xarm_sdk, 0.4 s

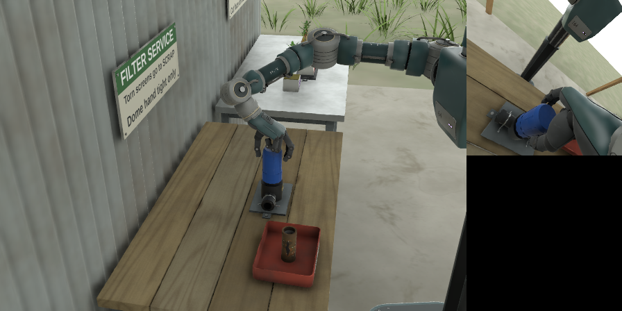R 555 -88 158, 0 1 -100, -96 28 1, 66, tips 16 5 125, 24 86 125, 6 87 126, -10 41 61, -21 39 56. Camera 699 1223 898, -2 -87 -49, -100 3 -2
arm.set_servo_cartesian([555.5, -88.2, 157.8, 179.6, 0.8, -106.4])
arm.set_gripper_position(587)
arm.move_thumb(15.5, 5.4, 124.6)
arm.move_index(23.7, 86.5, 125.2)
arm.move_middle(6.0, 87.1, 125.8)
arm.move_ring(-9.5, 40.9, 61.0)
arm.move_little(-21.2, 39.1, 55.9)

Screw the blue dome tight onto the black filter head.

arm.set_servo_cartesian([554.6, -89.5, 158.0, 180.0, 0.4, -51.3])
arm.set_gripper_position(577)
arm.move_thumb(15.0, 6.6, 124.6)
arm.move_index(23.8, 86.2, 125.2)
arm.move_middle(6.0, 87.2, 125.8)
arm.move_ring(-9.5, 38.9, 64.0)
arm.move_little(-21.3, 39.1, 58.8)
